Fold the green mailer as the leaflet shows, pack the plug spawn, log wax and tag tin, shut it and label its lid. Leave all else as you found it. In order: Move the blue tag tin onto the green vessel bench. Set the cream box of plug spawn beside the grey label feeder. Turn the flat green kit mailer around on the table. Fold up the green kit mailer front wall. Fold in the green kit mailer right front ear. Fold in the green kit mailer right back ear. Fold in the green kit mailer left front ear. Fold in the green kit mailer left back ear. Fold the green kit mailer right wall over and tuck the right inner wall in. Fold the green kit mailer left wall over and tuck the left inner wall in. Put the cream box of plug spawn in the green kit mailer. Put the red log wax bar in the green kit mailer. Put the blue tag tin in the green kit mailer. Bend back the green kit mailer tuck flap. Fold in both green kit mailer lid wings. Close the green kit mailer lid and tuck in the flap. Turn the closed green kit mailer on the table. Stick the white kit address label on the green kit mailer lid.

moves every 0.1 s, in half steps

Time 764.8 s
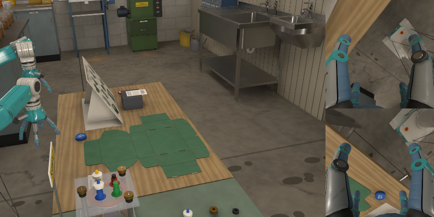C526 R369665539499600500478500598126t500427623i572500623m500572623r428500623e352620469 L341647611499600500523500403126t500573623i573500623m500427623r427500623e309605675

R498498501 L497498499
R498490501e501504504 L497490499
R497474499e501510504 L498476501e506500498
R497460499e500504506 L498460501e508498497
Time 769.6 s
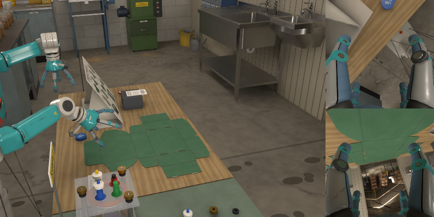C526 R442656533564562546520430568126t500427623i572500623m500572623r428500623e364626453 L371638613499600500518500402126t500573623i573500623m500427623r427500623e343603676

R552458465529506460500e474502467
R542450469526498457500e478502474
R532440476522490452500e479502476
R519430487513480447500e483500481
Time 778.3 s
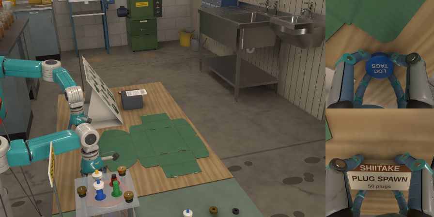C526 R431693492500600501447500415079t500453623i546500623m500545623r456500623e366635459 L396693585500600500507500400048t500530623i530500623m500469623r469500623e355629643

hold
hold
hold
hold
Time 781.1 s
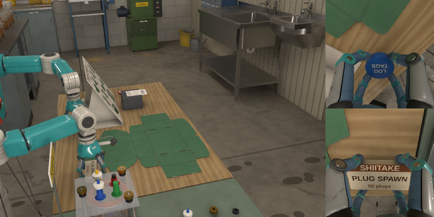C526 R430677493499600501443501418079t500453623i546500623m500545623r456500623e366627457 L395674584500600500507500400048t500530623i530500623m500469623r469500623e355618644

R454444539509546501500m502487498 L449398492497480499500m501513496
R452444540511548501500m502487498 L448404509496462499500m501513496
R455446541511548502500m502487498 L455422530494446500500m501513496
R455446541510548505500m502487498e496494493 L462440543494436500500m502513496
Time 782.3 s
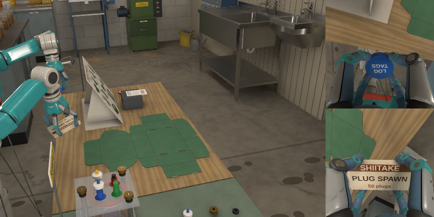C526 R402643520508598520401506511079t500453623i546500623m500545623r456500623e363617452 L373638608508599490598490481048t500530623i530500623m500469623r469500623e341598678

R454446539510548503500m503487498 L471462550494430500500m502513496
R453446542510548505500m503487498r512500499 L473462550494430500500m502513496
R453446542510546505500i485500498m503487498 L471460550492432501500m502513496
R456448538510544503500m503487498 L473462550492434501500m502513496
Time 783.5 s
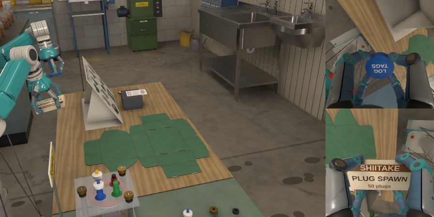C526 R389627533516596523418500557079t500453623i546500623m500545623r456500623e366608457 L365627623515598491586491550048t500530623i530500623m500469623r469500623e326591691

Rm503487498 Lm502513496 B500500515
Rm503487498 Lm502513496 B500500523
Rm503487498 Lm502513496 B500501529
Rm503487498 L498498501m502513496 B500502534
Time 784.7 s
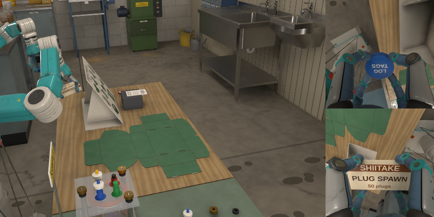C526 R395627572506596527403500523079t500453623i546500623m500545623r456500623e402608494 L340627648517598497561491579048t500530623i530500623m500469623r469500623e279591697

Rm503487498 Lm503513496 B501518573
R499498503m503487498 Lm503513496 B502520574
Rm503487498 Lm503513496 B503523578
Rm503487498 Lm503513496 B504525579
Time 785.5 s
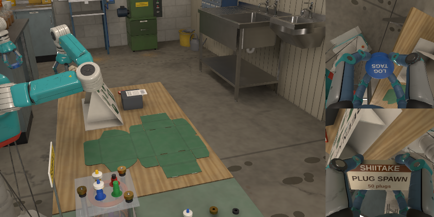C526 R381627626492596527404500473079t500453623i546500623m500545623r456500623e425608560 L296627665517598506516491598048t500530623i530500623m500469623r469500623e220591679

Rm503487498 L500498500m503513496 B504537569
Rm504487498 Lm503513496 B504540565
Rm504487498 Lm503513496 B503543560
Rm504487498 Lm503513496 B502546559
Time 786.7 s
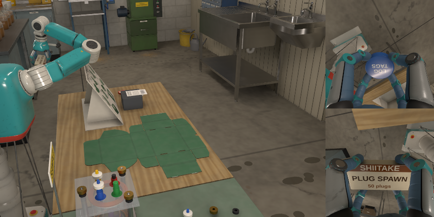C526 R328627680477596516442500419079t500453623i546500623m500545623r456500623e403608656 L238627658509598515451491587048t500530623i530500623m500469623r469500623e169591621

Rm504487498 Lm503513496 B499568524
Rm504487498 Lm503513496 B498570519
Rm504487498 Lm503513496r512500497 B498571514
Rm504487498 L500496500500502500500m503513496 B497573507
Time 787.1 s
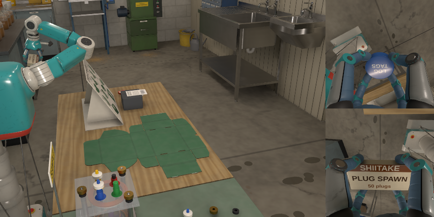C526 R315627687475596513452500412079t500453623i546500623m500545623r456500623e393608672 L228627654507598516441491580048t500530623i530500623m500469623r469500623e164591608

Rm504487498 Lm503513496 B497574501
R507496496m504487498 L505498496m503513496 B496574508
Rm504487498 L502496495m503513496 B495572529
R495496498m504487498 Lm503513496
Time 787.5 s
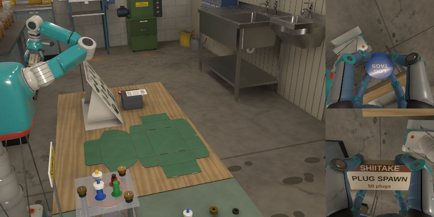C526 R319627685476596514450500414079t500453623i546500623m500545623r456500623e394608670 L230627655507598516444491582048t500530623i530500623m500469623r469500623e165591609

Rm504487498 Lm503513496 B503573517
Rm504487498 Lm503513496 B514574493
Rm504487498 Lm503513496 B523574479
R504498501m504487498 Lm503513496 B531574478
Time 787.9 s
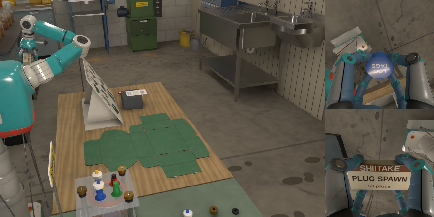C526 R307627691475596512457500410079t500453623i546500623m500545623r456500623e385608683 L222627654506598517437491577048t500530623i530500623m500469623r469500623e161591606

Rm504487498 Lm503513496 B540573477
Rm504487498 Lm503513496 B549572477
Rm504487498 Lm503513496 B557571477
Rm504487498 L501498502m503513496 B563570477
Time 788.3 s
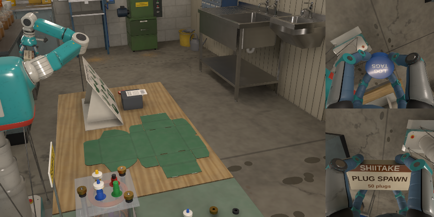C526 R302627708475596512457500410079t500453623i546500623m500545623r456500623e379608701 L216627670506598517437491577048t500530623i530500623m500469623r469500623e155591624

Rm504487498 Lm503513496 B568569477
Rm504487498 Lm503513496 B572567477
Rm504487498 Lm503513496 B573566477
Rm504487498 Lm503513496 B573565477
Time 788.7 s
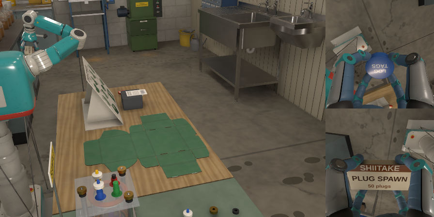C526 R291627738475596512457500410079t500453623i546500623m500545623r456500623e370608728 L206627701506598516437491577048t500530623i530500623m500469623r469500623e145591651

Rt500508499m504487498 Lm503513496 B572564477
Rm504487498 Lm503513496 B569563477
Rm504487498 Lm503513496 B565562477
Rm504487498 Lm503513497 B560561477
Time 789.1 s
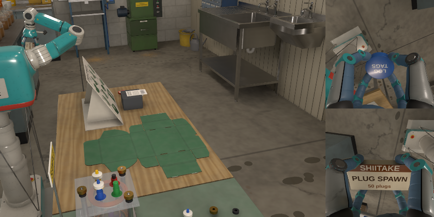C526 R282627765475596512457500410078t500453623i546500623m500545623r456500623e360608755 L197627727506598516437491577048t500530623i530500623m500469623r469500623e136591678

Rm504487498 Lm503513497 B553560477
Rm504487498 Lm503513496 B545559477
Rm505487498 Lm503513496 B537559476
Rm505487498 Lm503513496 B528559476
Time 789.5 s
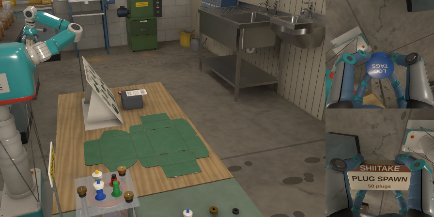C526 R276627782475596512457500410078t500453623i546500623m500545623r456500623e354608772 L191627745506598516437491577048t500530623i530500623m500469623r469500623e130591695

Rm505487498 Lm503513496 B518558476
Rm505487498 Lm503513496 B510558476
Rm505487498 L502496495i486500496m503513496 B508558472
R503496497m505487498 Lm503513496 B511558471
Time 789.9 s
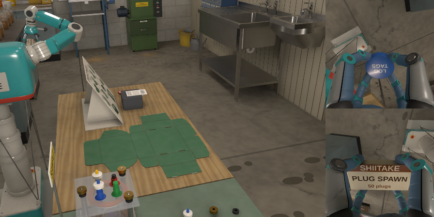C526 R276627786475596512456500410078t500453623i546500623m500545623r456500623e354608775 L190627749507598516438491578048t500530623i530500623m500469623r469500623e129591701

Rm505487498 Lm503513496 B516557465
Rm505487498 Li487500496m503513496 B521556453
R504498499m505487498 Lm503513496 B526555443
Rm505487498 L503496497m503513496 B531553437
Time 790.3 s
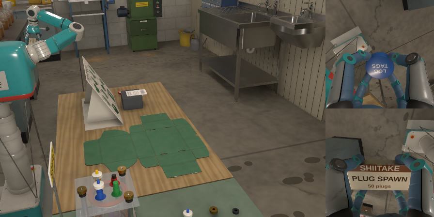C526 R279627792475596514452500412078t500453623i546500623m500545623r456500623e357608777 L191627760507598516441491581048t500530623i530500623m500469623r469500623e128591714

Rm505487498 Lm503513496 B535551431
R499500504m505487498 Lm503513496 B539549423
R503498501500502500500m505487498 L503498501m504513496 B543546417
Rm505487498 Lm504513496 B546543414
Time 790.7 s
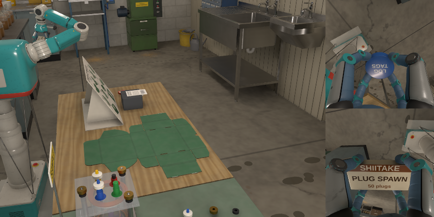C526 R290627802478596517440500420078t500453623i546500623m500545623r456500623e365608777 L199627782509598515453491588048t500530623i530500623m500469623r469500623e130591746

Rm505487498 Lm504513496 B549540409
Rm505487498 L501498502m504513496 B551536404
Rm505487498 L503498501m504513496 B553533400
R502498499m505487498 Lm504513496 B555529398
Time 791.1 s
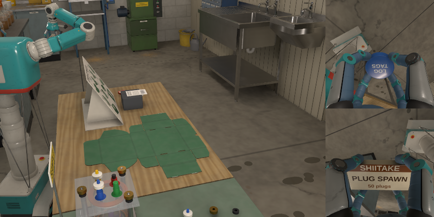C526 R308627815481596521425500433078t500453623i546500623m500545623r456500623e377608776 L215627813512598513471491595048t500530623i530500623m500469623r469500623e140591791

Rm505487498 Lm504513496 B557524395
Rm505487498 Lm504513496 B560519392
Rm505487498 L503498501m504513496 B562515389
Rm505487498 Lm504513496 B564510387
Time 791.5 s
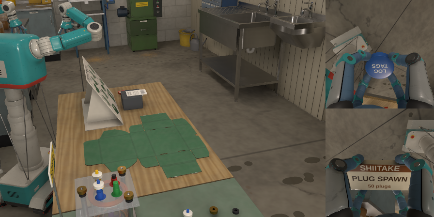C526 R332627825487596525412500452078t500453623i546500623m500545623r456500623e389608771 L241627845515598510494491599048t500530623i530500623m500469623r469500623e163591841

R504498499m505487498 Lm504513496 B565506388
Rm505487498 Lm504513496 B567501388
Rm505487498 Lm504513496 B568497388
Rm505487498 L504498499m504513496 B569493392
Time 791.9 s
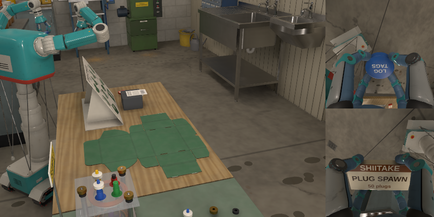C526 R361627827494596527402500478078t500453623i546500623m500545623r456500623e402608759 L279627871517598505521491597048t500530623i530500623m500469623r469500623e203591888

Rm505487498 Lm504513496 B568489402
Rm505487498 Lm504513496 B568486415
Rm505487498 Lm504513496 B567484433
Rm505487498 Lm504513496 B565483448
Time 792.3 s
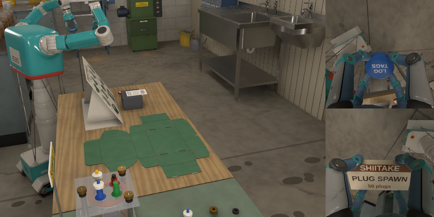C526 R392627818503596528400500509078t500453623i546500623m500545623r456500623e409608741 L327627885517598500550491586048t500530623i530500623m500469623r469500623e260591925

R499496503m505487498 L496498501m504513496 B562481451
Rm505487498 Lm504513496 B559480452
Rm505487498 Lm504513496 B555478456
Rm505487498 L499496498m504513496 B551477460
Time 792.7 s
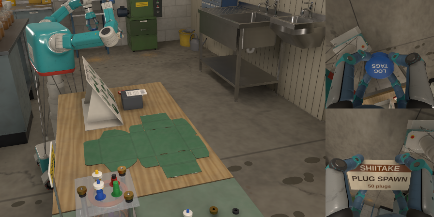C526 R416627811508596527405500530078t500453623i546500623m500545623r456500623e417608732 L366627890517598496567491574048t500530623i530500623m500469623r469500623e309591943

Rm505487498 Lm504513496 B546475466
Rm505487498 Lm504513496 B541473471
Rm505487498 Lm504513496 B537472476
Rm505487498 Lm504513496 B533471481
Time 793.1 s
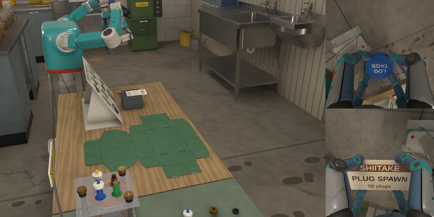C526 R433627803512596525410500545078t500453623i546500623m500545623r456500623e421608724 L396627888516598494578491562048t500530623i530500623m500469623r469500623e348591950

Rm505487498 Lm504513496 B527469486
Rm505487498 Lm504513496 B522468492
R494496500500498500500m505487498 L493496498m504513496 B517467499
Rm505487498 L494496500m504513496r511500497 B512466505
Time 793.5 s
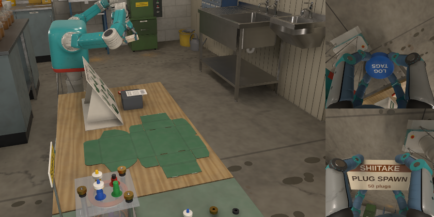C526 R442627796514596524415500552078t500453623i546500623m500545623r456500623e423608720 L414627885515598492583491555048t500530623i530500623m500469623r469500623e371591951

Rm505487498 Lm504513496 B507466511
Rm505487498 Lm504513496 B503465517
Rm505487498 Lm504513496 B503465515
R498496501m505487498 Lm504513496 B508466503
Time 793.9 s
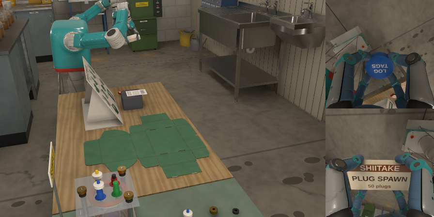C526 R443627799514596524414500551078t500453623i546500623m500545623r456500623e426608721 L414627887516598492582491556048t500530623i530500623m500469623r469500623e371591952

Rm505487498 Lm504513496 B517466503
Rm505487498 Lm504513496 B525467514
Rm505487498 Lm504513496 B531467519
Rm505487498 Lm504513496 B537468522
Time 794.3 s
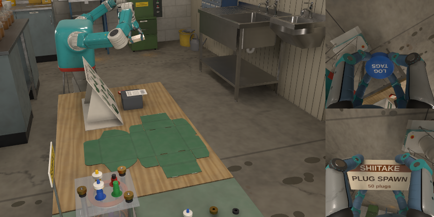C526 R453627797515596524416500554078t500453623i546500623m500545623r456500623e432609720 L427627886515598492584491553048t500530623i530500623m500469623r469500623e385591952

Rm505487498 Lm504513496 B544469523
Rm505487498 Lm504513496 B550469523
Rm505487498 L503500503m504513496 B555470523
Rm505487498 Lm504513496 B560472523
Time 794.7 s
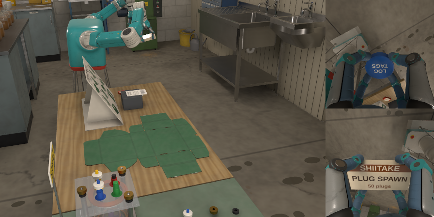C526 R473627801515596524416500554078t500453623i546500623m500545623r456500623e453608724 L446627890516598492584491553048t500530623i530500623m500469623r469500623e405591957

Rm505486498 Lm504513496 B564473523
Rm505486498 Lm504513496 B567474523
R501498502m505487498 Lm504513496 B570475523
Rm505487498 Lm504513496 B572476523
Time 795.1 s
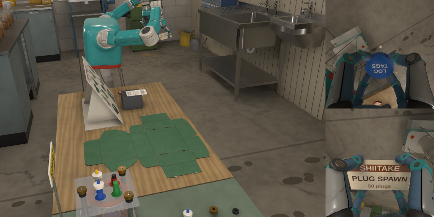C526 R500627807515596524416500554078t500453623i546500623m500545623r456500623e480608730 L474627896515598492584491553048t500530623i530500623m500469623r469500623e433591963

Rm505487498 Lm504513496 B574478523
Rm505486498 Lm504513496 B574479523
Rm505486498 Lm504513496 B574480523
Rm505486498 Lm504513496 B573481523
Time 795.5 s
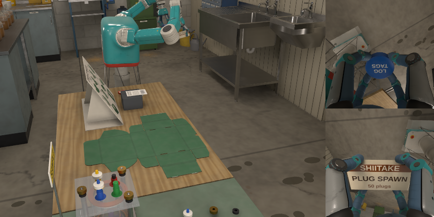C526 R531627813515596524416500554078t500453623i546500623m500545623r456500623e511608737 L505627902515598492584491553048t500530623i530500623m500469623r469500623e464591969

Rm505487498 Lm504513496 B571483523
Rm505487498 Lm504513496 B569484523
Rm505486498 Lm504513496 B566485524
Rm505486498 Lm504513496 B562486524
